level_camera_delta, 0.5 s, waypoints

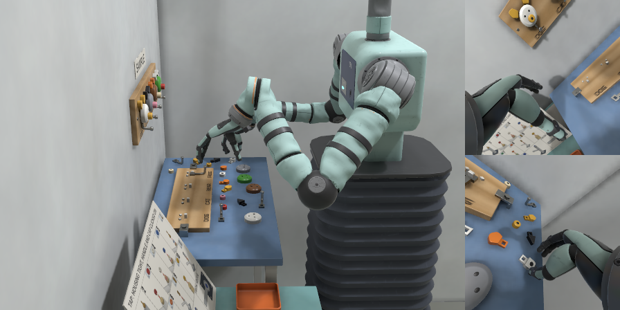R -7 759 1951, 0 100 0, -87 0 49, 31, tips 12 17 105, 20 61 105, 5 61 105. L -38 545 1357, 0 100 0, 100 0 1, 81, tips 13 10 103, 18 -89 104, 3 -90 105. Base. Camera 1639, 0 37 93, 100 1 0

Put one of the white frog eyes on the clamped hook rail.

R500526500500500500471t501511498i500488499m500489499 L500500500 B500500501
